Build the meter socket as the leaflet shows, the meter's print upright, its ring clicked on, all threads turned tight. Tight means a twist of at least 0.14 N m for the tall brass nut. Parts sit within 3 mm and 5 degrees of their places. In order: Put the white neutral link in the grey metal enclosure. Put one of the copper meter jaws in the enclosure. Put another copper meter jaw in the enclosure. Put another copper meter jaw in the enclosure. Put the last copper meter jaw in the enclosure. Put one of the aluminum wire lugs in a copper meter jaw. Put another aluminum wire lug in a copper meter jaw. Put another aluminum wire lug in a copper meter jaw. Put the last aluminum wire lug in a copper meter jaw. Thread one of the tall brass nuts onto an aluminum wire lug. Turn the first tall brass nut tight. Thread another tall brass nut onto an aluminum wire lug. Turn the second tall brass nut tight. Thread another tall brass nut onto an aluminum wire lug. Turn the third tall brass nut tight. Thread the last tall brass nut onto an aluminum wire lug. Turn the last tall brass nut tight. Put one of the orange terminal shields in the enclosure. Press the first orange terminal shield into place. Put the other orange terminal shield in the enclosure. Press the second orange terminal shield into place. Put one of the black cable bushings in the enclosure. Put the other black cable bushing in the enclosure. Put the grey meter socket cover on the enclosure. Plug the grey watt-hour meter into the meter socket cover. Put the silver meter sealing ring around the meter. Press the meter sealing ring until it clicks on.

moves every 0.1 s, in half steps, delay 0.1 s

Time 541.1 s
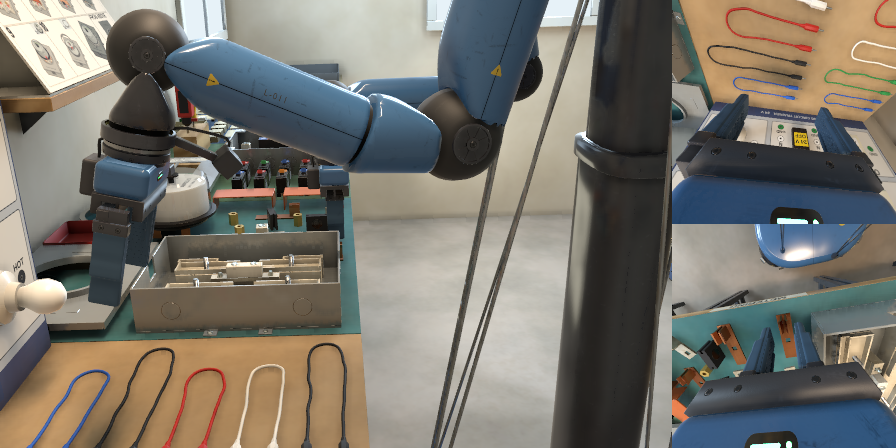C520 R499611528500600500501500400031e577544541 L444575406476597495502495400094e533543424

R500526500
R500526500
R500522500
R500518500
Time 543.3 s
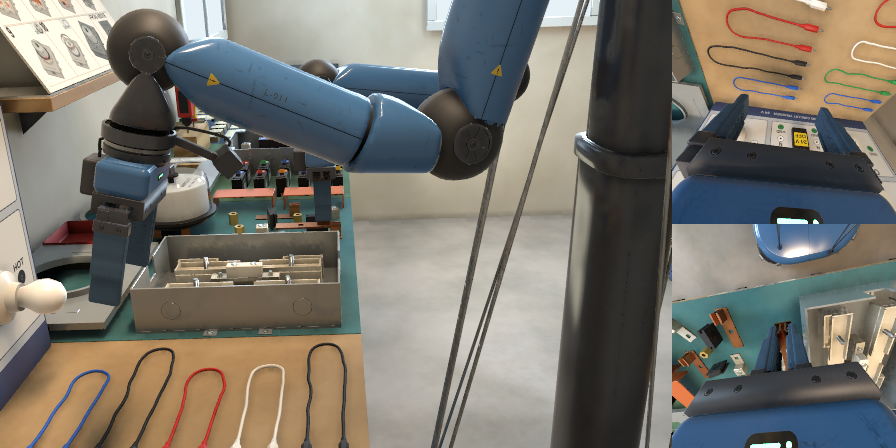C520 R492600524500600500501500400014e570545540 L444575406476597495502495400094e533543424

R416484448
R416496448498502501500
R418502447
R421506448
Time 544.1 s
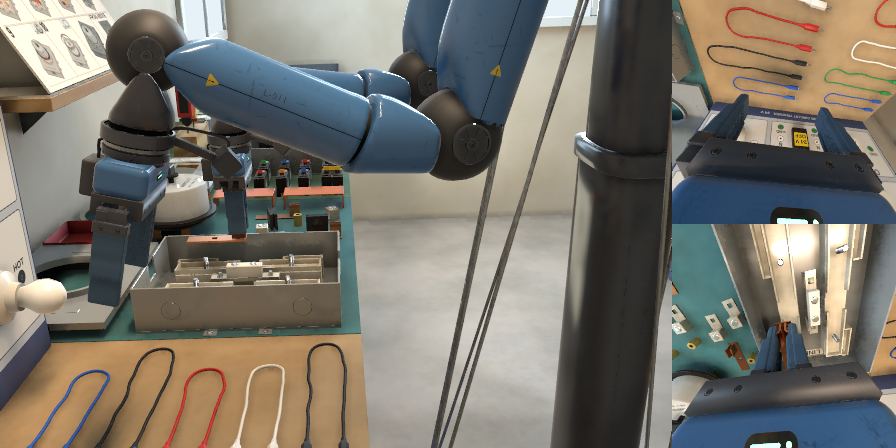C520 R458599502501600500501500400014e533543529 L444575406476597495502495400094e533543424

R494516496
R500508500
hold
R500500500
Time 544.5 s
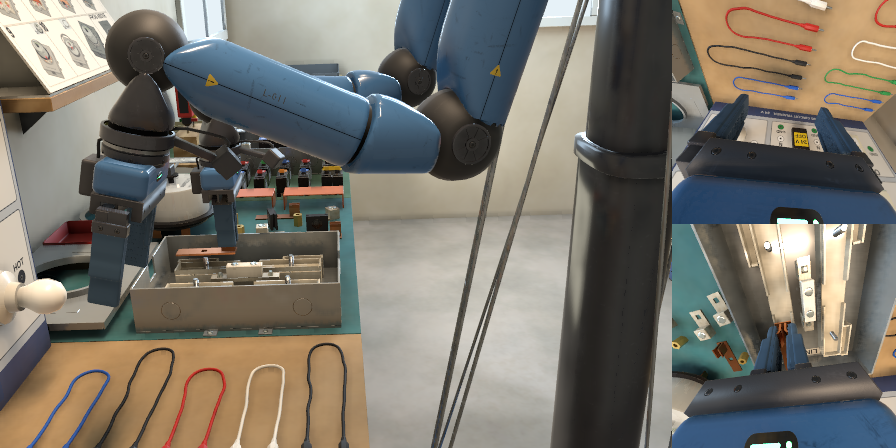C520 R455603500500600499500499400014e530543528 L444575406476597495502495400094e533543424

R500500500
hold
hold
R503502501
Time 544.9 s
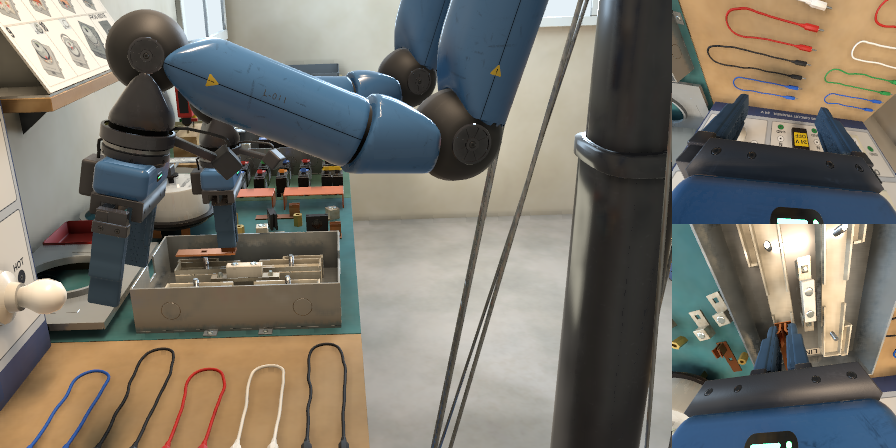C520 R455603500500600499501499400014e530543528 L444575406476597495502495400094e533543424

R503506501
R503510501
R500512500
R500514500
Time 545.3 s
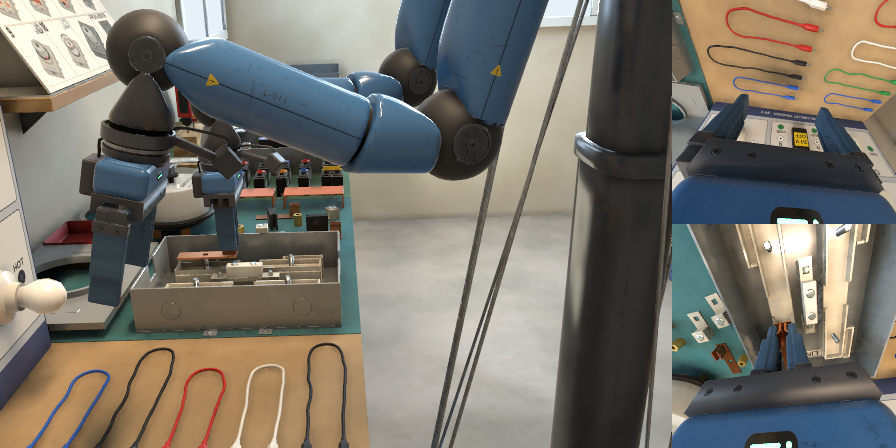C520 R456604501500600499501499400014e531543528 L444575406476597495502495400094e533543424

R500516500
R500518500
R500518500
R500514500
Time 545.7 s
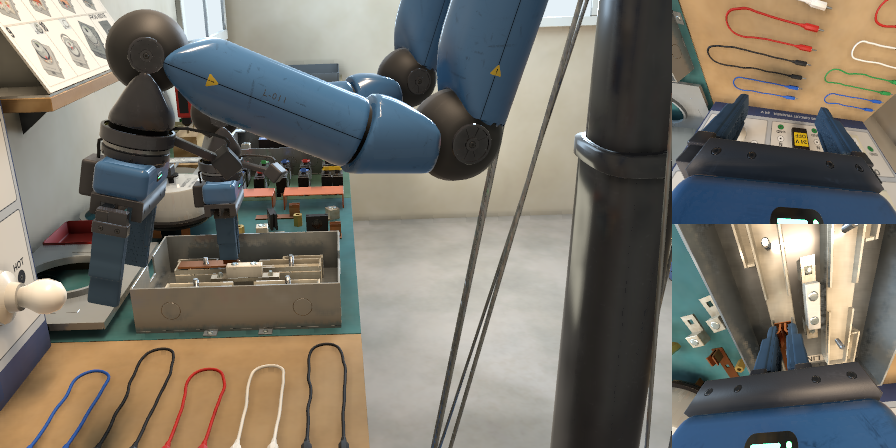C520 R456608501500600500501500400014e530543528 L444575406476597495502495400094e533543424

R502510499
hold
hold
R500502500500502500512
hold
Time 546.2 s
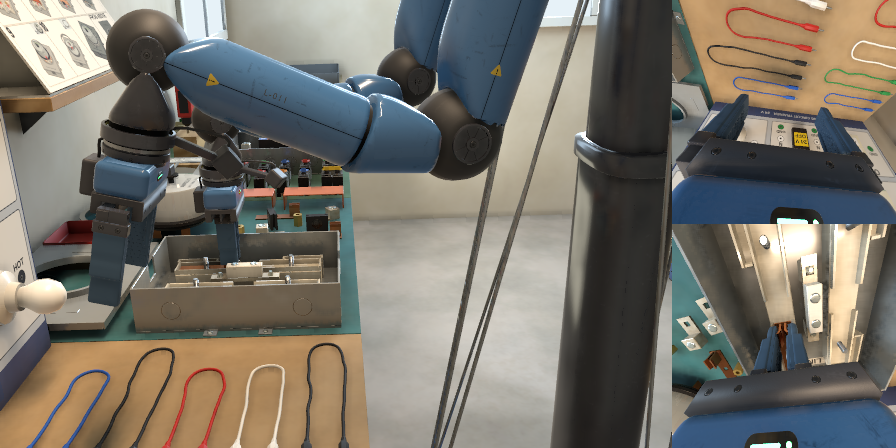C520 R456611501500600500501500400014e530542528 L444575406476597495502495400094e533543424

hold
hold
hold
hold
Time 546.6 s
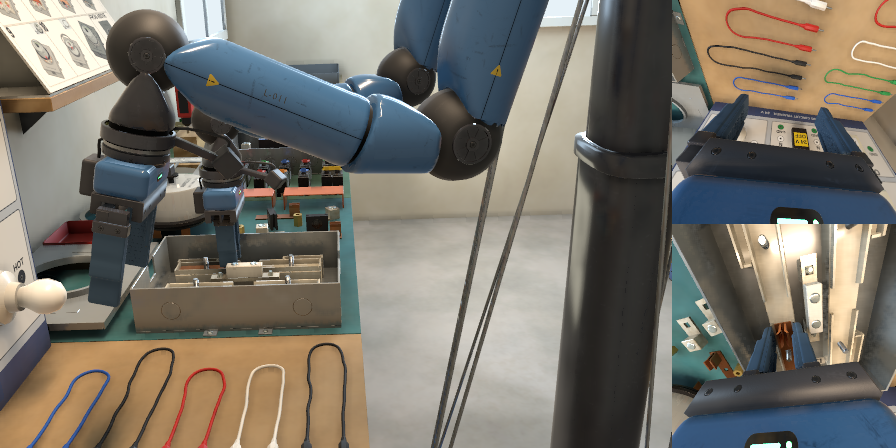C520 R456611500500600500500500400026e530542528 L444575406476597495502495400094e533543424

hold
hold
R500482500
R501466502
R497460510
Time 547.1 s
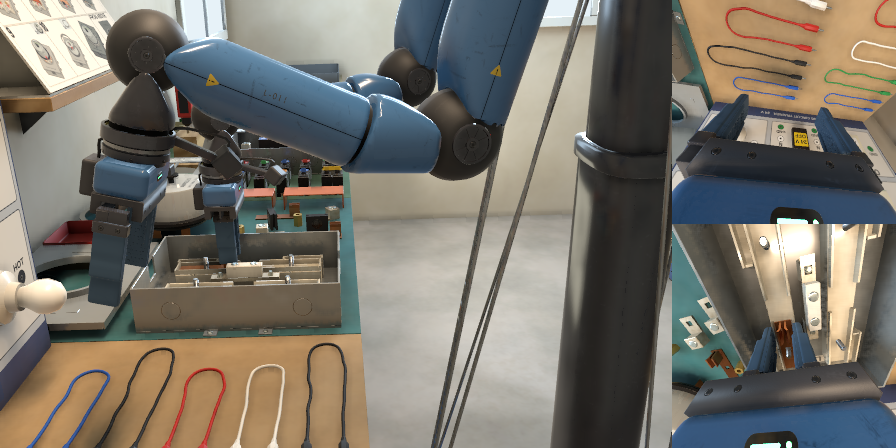C520 R455608500500600500500500400026e530542528 L444575406476597495502495400094e533543424

R492462523500498500505
R486472545
R479482565
R472492580
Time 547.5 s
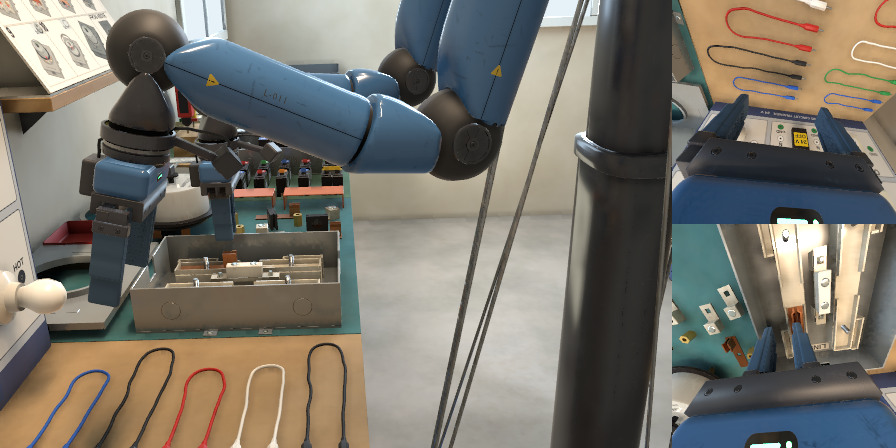C520 R453601508500600499501499400030e530543530 L444575406476597495502495400094e533543424

R469502588
R469510590
R469516588
R474524573
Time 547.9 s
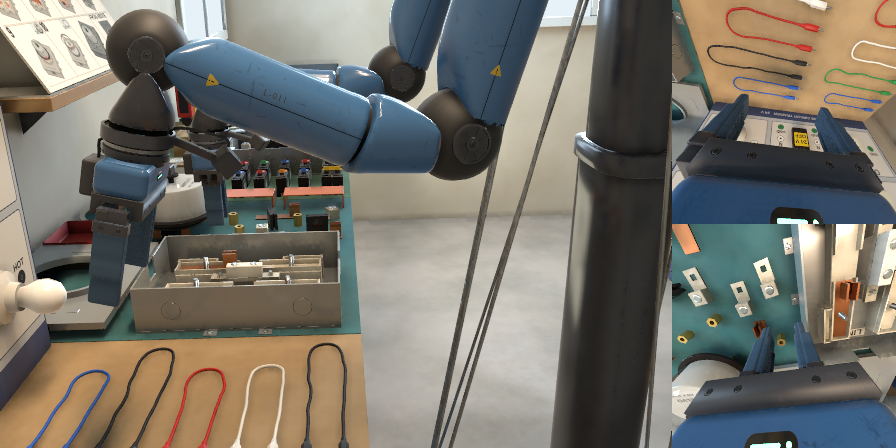C520 R446602527500600499501499400031e527542534 L444575406476597495502495400094e533543424

R479530556
R488530535
R496528517
R500518504
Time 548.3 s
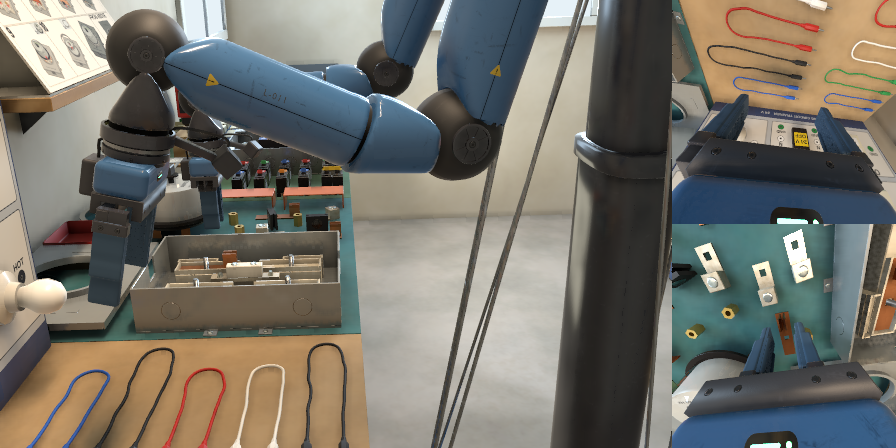C520 R443609538500600499501499400031e522540537 L444575406476597495502495400094e533543424

R500508500
hold
R500502500
hold
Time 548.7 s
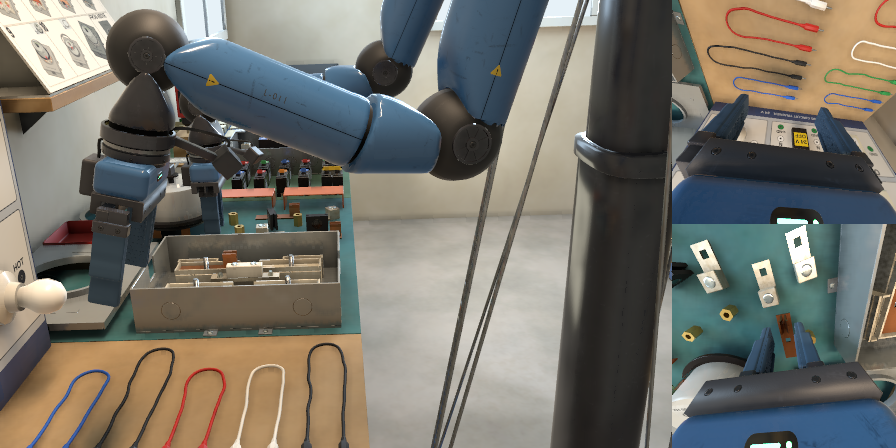C520 R443611538500600500501500400031e521540538 L444575406476597495502495400094e533543424

hold
hold
R502510499500498500500
R501522497
R499526498
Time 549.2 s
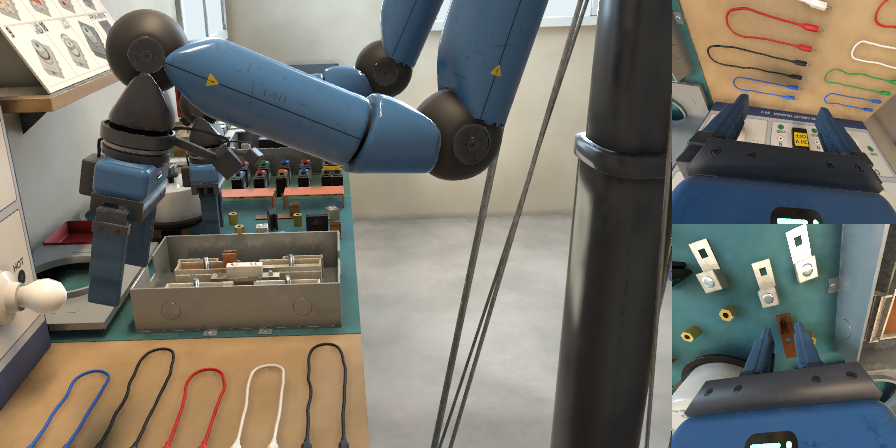C520 R443612538500600500501500400031e521540538 L444575406476597495502495400094e533543424

R500524500
R500522500501500502500
R500518500
hold
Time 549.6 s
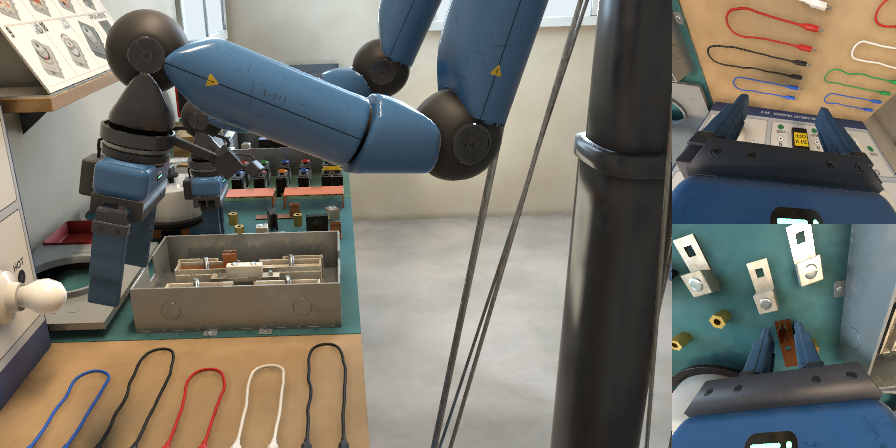C520 R443618538500600500501500400031e520539537 L444575406476597495502495400094e533543424

hold
R500500500500500500469
hold
hold
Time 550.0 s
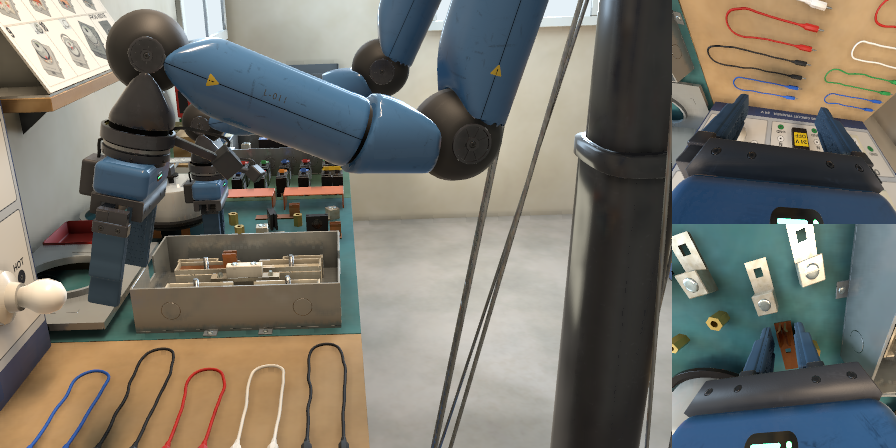C520 R443619538500600500501500400031e520539537 L444575406476597495502495400094e533543424

hold
R500498500
hold
hold
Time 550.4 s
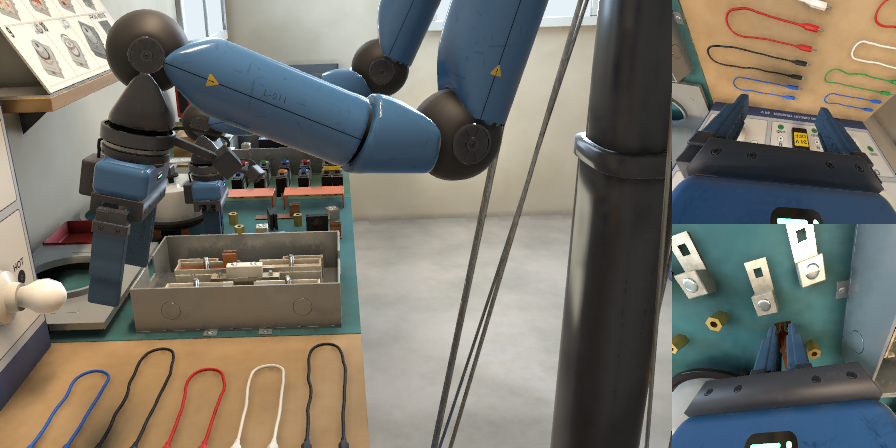C520 R443619538500600500501500400014e520539537 L444575406476597495502495400094e533543424

hold
R500480500
R501458497
R505440485
R510430470
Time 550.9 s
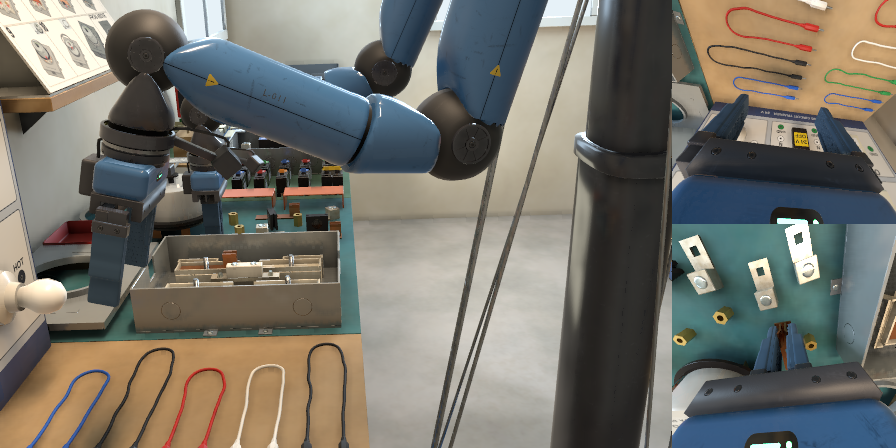C520 R442614538500600500501500400014e521540537 L444575406476597495502495400094e533543424

R513432447
R516442429
R520458412
R523474402
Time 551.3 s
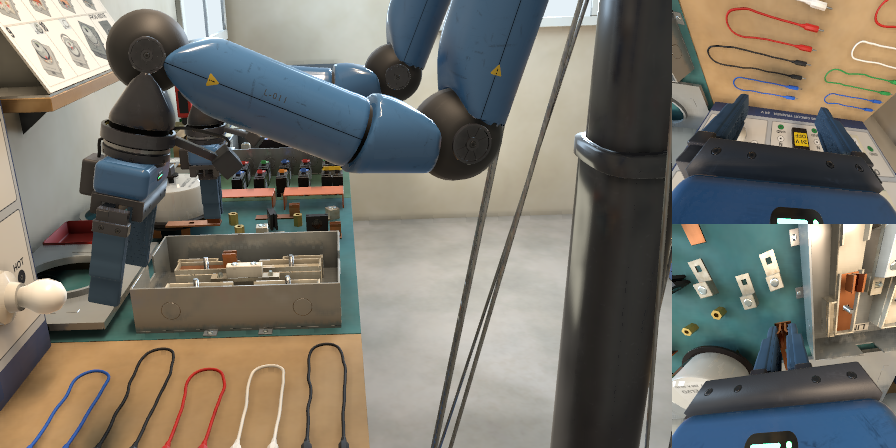C520 R446599525499600500501500400014e525541534 L444575406476597495502495400094e532543424

R523490398
R523500398
R523506398498502501500
R522510400
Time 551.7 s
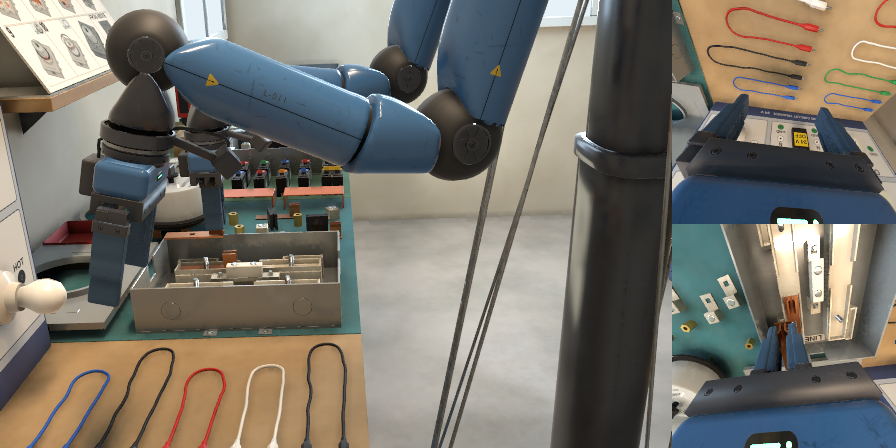C520 R450597505500600501501501400014e527541528 L444575406476597495502495400094e532543424

R520512410
R516514422
R512516445
R508516467
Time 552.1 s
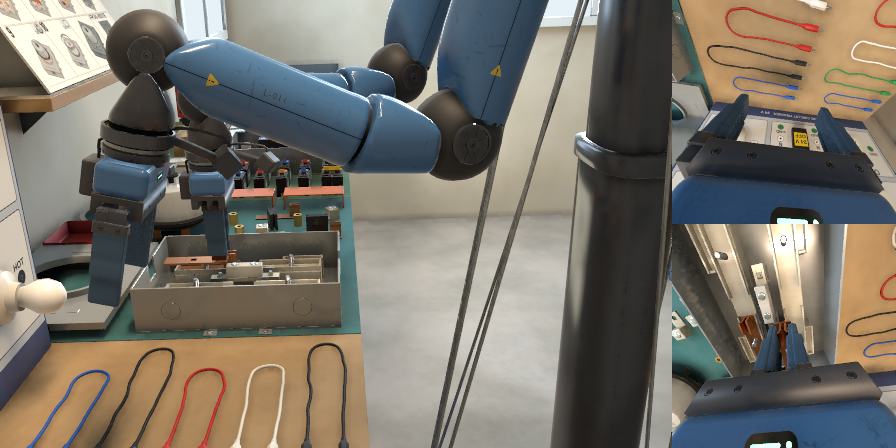C520 R455600485500600500500500400014e526540522 L444575406476597495502495400094e532543424

R505512485
R501506497
R498502501
hold
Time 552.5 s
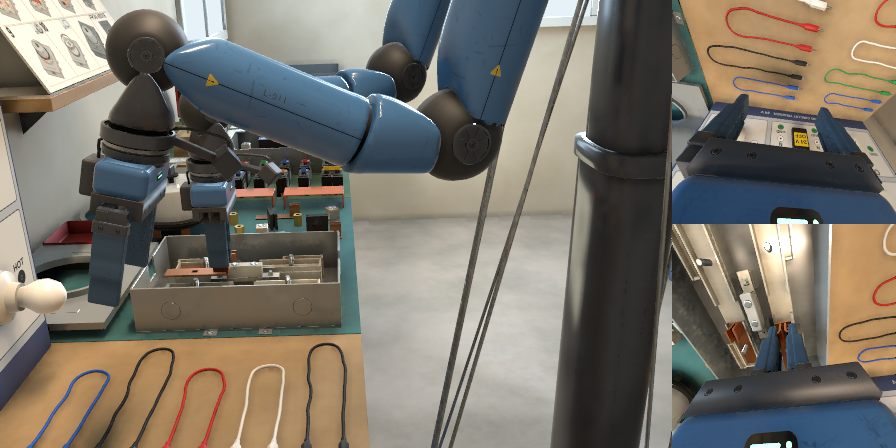C520 R456603480500600500501500400014e525540520 L444575406476597495502495400094e533543424

R500500500
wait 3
R503502501
R503506501
R503510501
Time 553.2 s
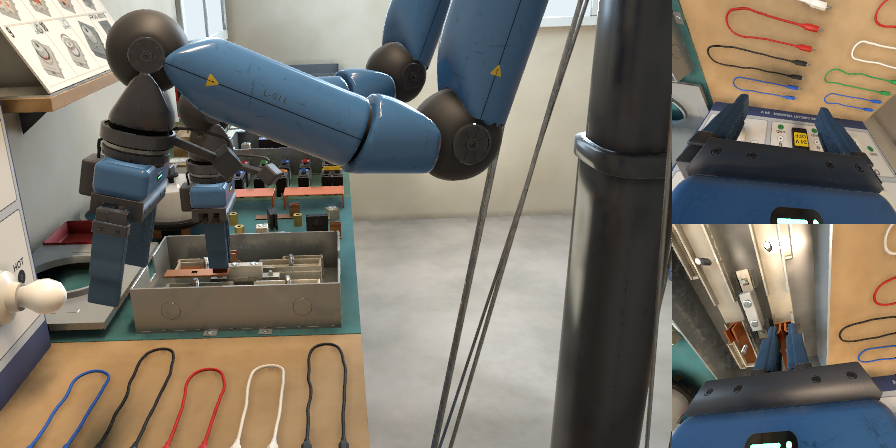C520 R455603480499600500501500400014e525540520 L444575406476597495502495400094e533543424

R500512500
R500514500
R500516500
R500518500
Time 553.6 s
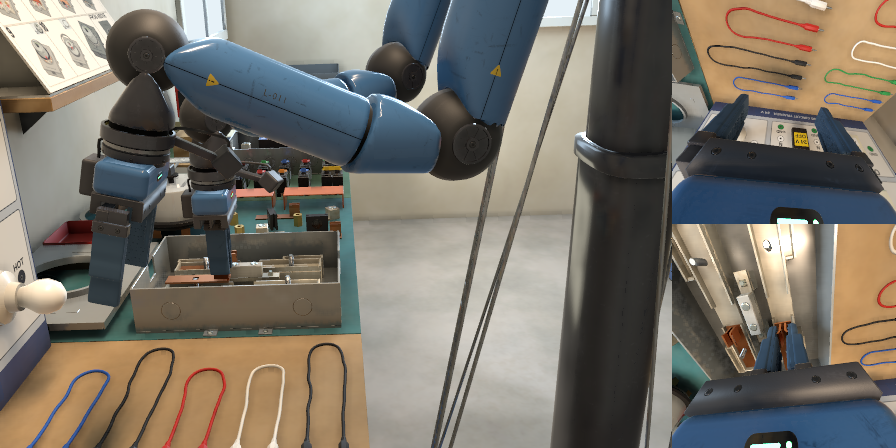C520 R456606480500600500501500400014e525540520 L444575406476597495502495400094e533543424

R500516500
R500514500
R500510500
hold
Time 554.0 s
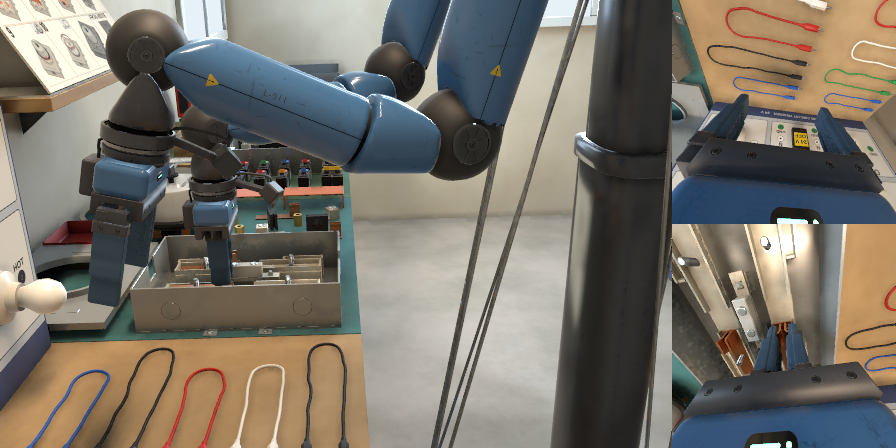C520 R456610480500600500501500400014e524539520 L444575406476597495502495400094e533543424

hold
R500502500500500500512
hold
hold
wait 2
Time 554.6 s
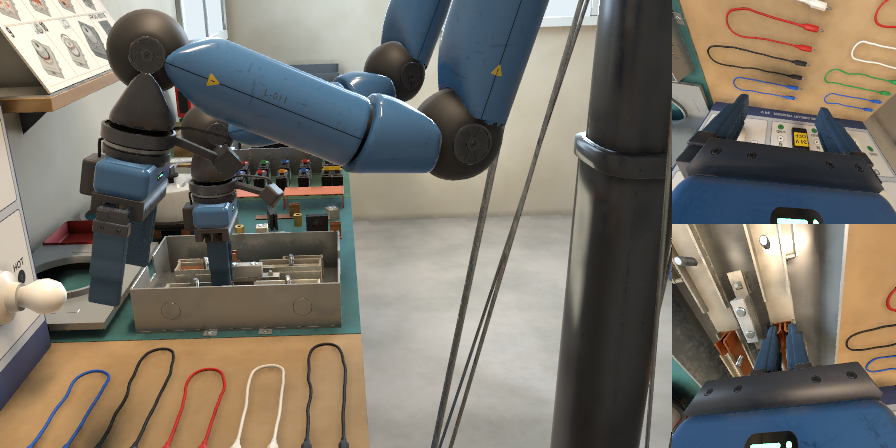C520 R456610480500600500501500400019e524539519 L444575406476597495502495400094e533543424

hold
hold
hold
R502480499
R501464502500502500500
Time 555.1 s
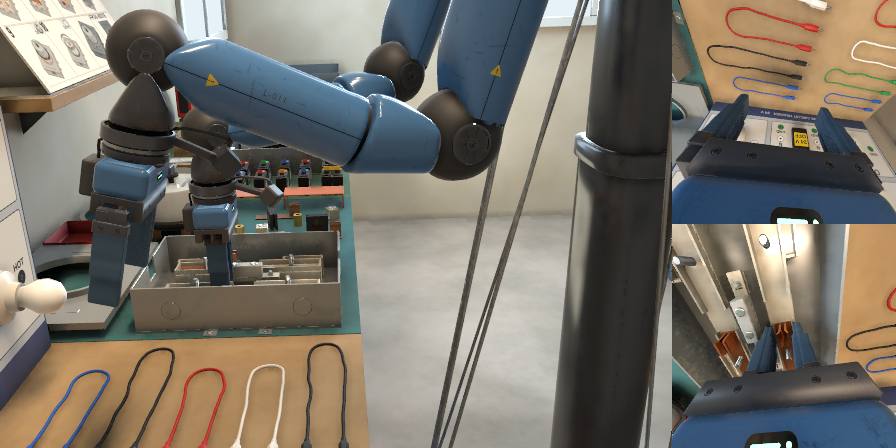C520 R456611480500600500501500400026e524539519 L444575406476597495502495400094e533543424

R502458510500514500500
R505458522500528500505
R508462542500546500500
R512470562500558500500
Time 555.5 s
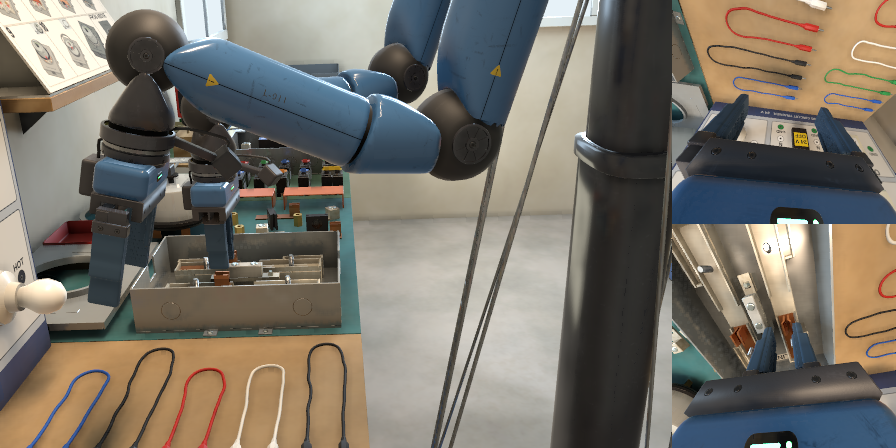C520 R456602482499600500490500401026e526540521 L444575406476597495502495400094e533543424

R516482578499564498500
R517492586499568498500
R520500591502570499500
R519504594502568499500
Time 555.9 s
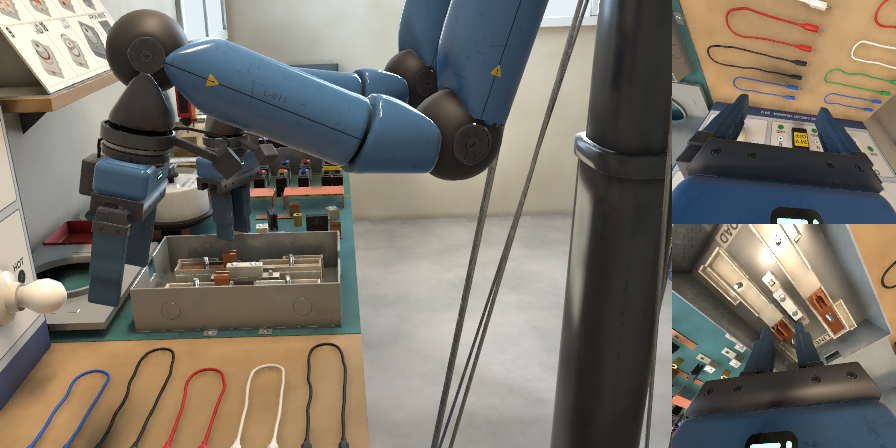C520 R459597499500600499444499417031e534543529 L444575406476597495502495400094e532543424

R519508594500568500500
R519510594500570500500
R519512596502568499500
R520514598502568499500
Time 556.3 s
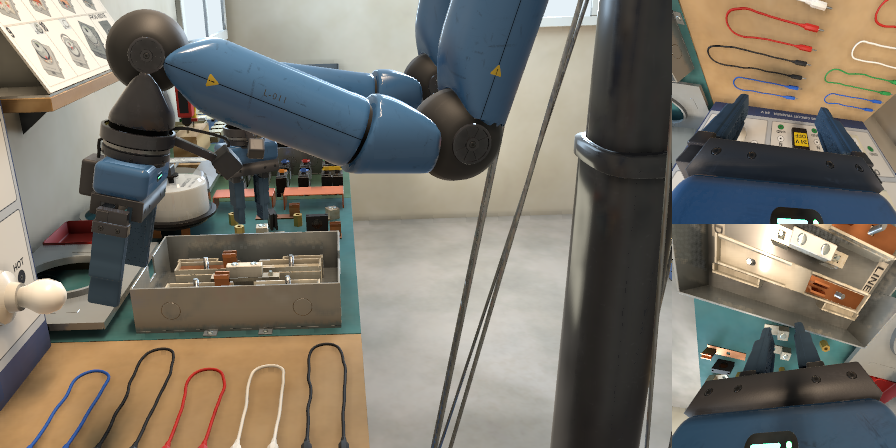C520 R464599520500600499409499458031e542545535 L444575406476597495502495400094e533543424

R521516599502568499500
R519514600503568501500
R518514598501568502500
R518516598500570500500
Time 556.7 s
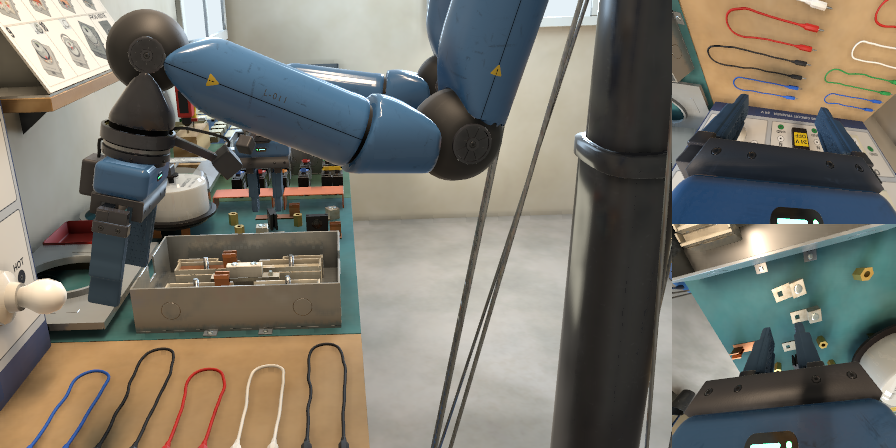C520 R468602542500600500400500509031e548546538 L444575406476597495502495400094e533543424

R519516600502570499500
R516516599502568499500
R517516597502568499500
R517514595502568499500
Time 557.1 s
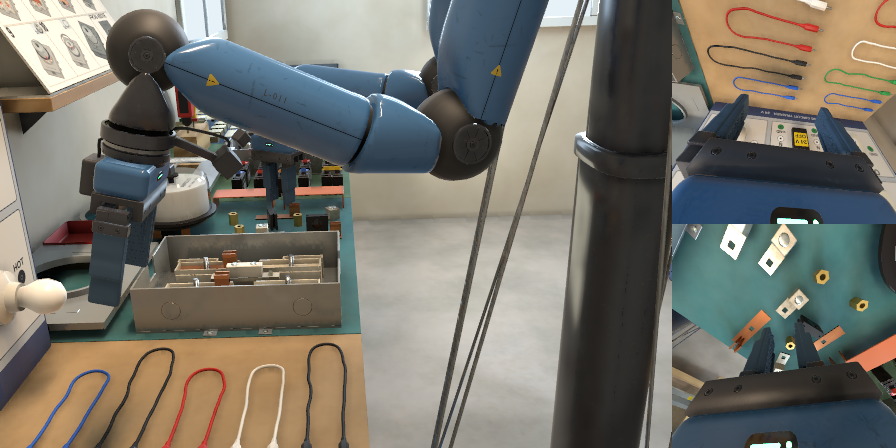C520 R472605561500600499416500554031e548546539 L444575406476597495502495400094e533543424

R513512581502566499500
R511510565502566499500
R508508546502566499500
R505506533503562501500
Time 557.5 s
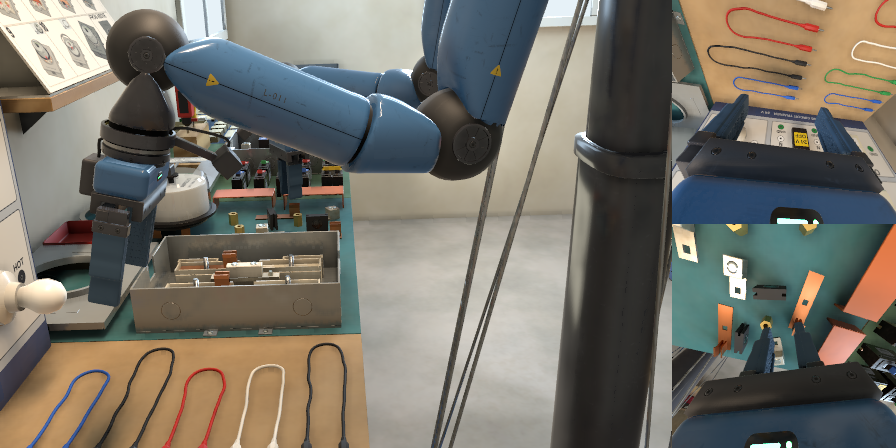C520 R476609582500600499460501592031e545546543 L444575406476597495502495400094e533543424

R502504516501550502500
R500504506500536500500
R501504502502520499500
R500504500
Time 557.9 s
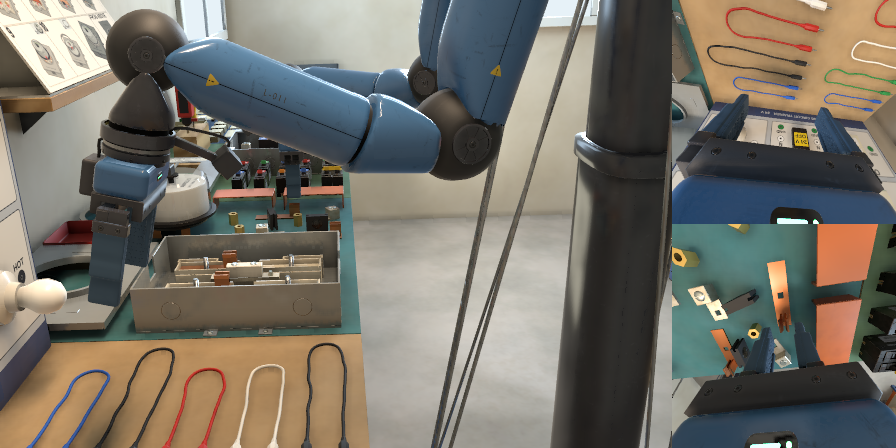C520 R477610586500600500495500600031e544546544 L444575406476597495502495400094e533543424

R500504500500500500500
hold
hold
hold
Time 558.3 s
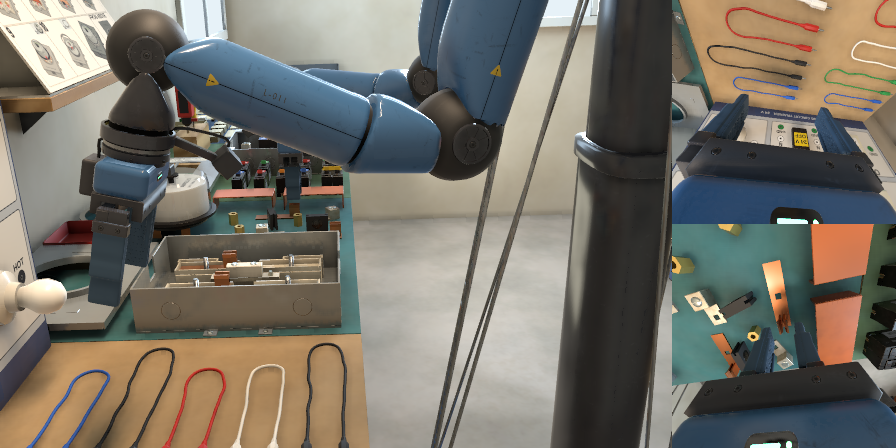C520 R477611586500600500501500600031e544546544 L444575406476597495502495400094e533543424

R497510499
R497522499500498500500
R499528498
R500526500
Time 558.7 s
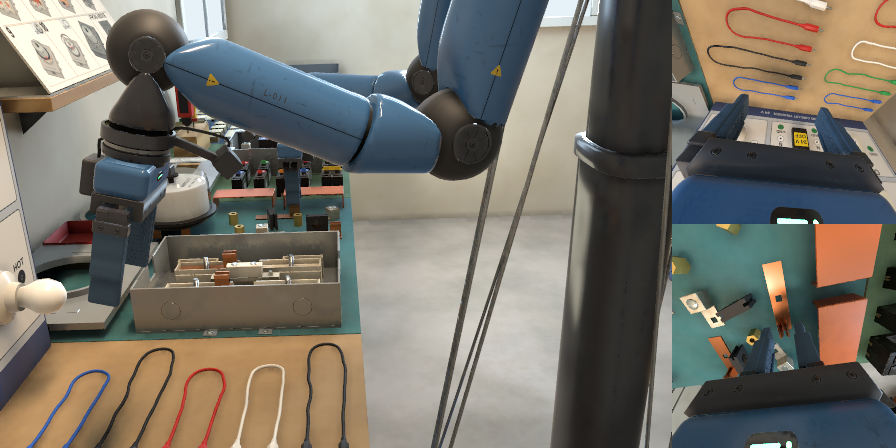C520 R476614586500600500500500600031e544545544 L444575406476597495502495400094e533543424

R500522500
R500516500
R500508500
R500502500
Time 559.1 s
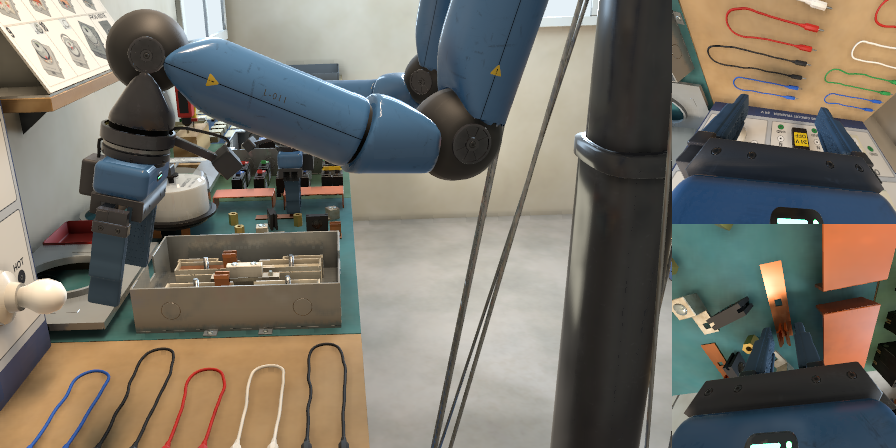C520 R476619586500600500500500600031e543545545 L444575406476597495502495400094e533543424

hold
R502500499500500500469
hold
hold
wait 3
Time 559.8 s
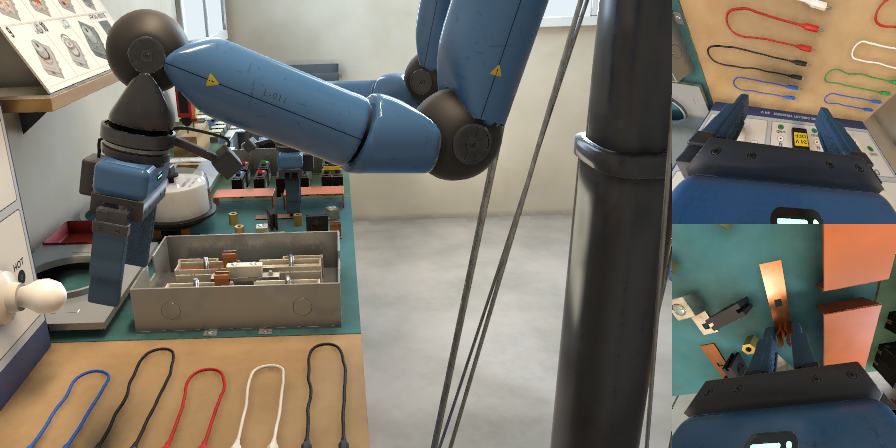C520 R476619586500600500500500600016e543545545 L444575406476597495502495400094e533543424

hold
hold
R499482498500496500500
R499462496500488500500
R500446489500478500500
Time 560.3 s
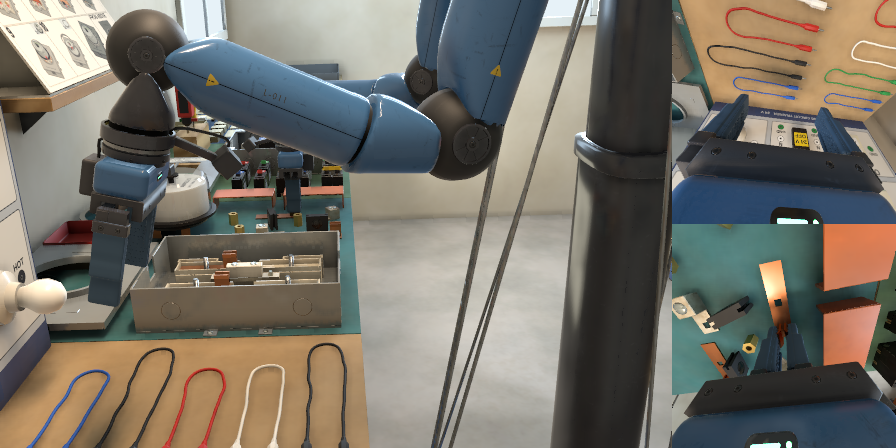C520 R476617586500600500499500600014e543545544 L444575406476597495502495400094e533543424

R500434478500468500500
R498432462500452500500
R497436445499440498500
R497448434497436499500
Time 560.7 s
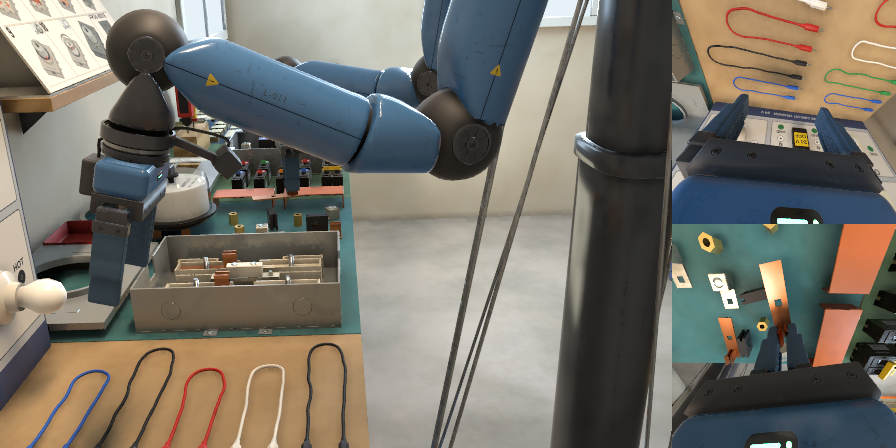C520 R476604581500600501473499596014e546546542 L444575406476597495502495400094e533543424

R497462428498434501500
R495474422500432500500
R494482421500432500500
R495490418497432499500
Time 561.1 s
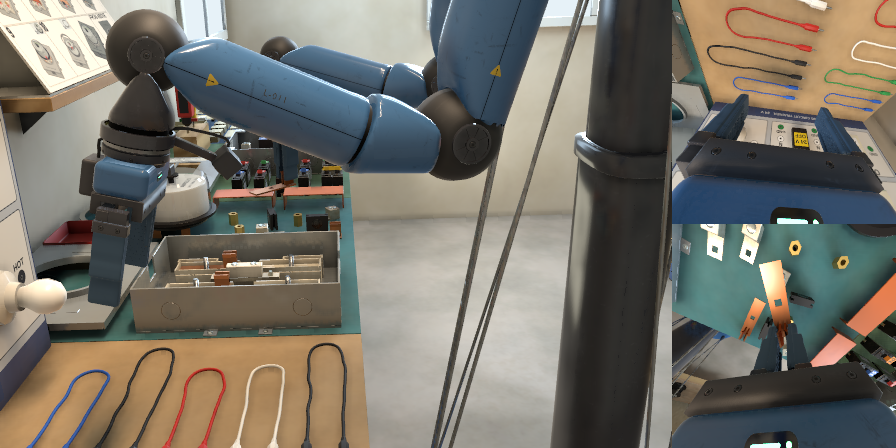C520 R475595565500600501430499571014e550546539 L444575406476597495502495400094e533543424

R494496416497432499500
R494498416498432501500
R494500416498432501500
R494502416500434500500
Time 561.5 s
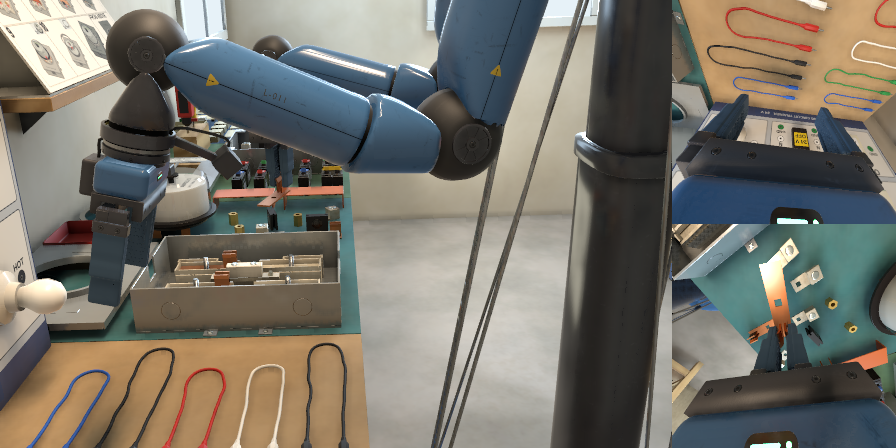C520 R474593547500600500403500526014e552546537 L444575406476597495502495400094e533543424

R494502416500434500500
R495502418498432501500
R496504420497432499500
R495506424497434499500
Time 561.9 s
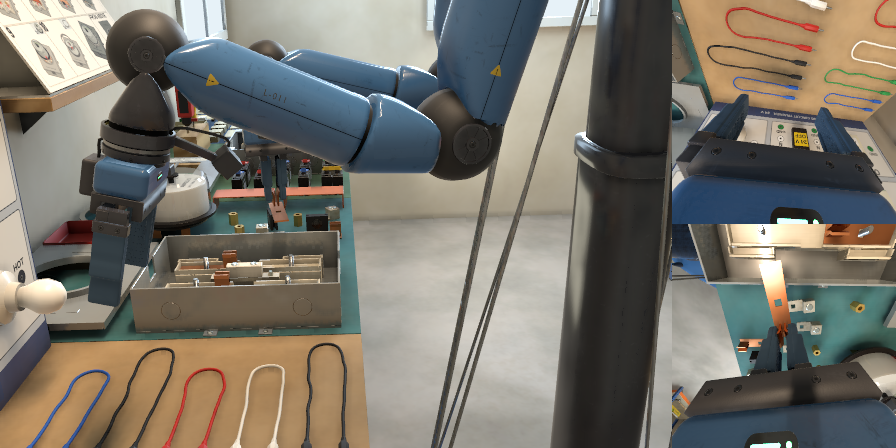C520 R472594528500600501404500474014e551546537 L444575406476597495502495400094e533543424

R493508429498434501500
R493510436500434500500
R496512441500434500500
R497514450498434501500
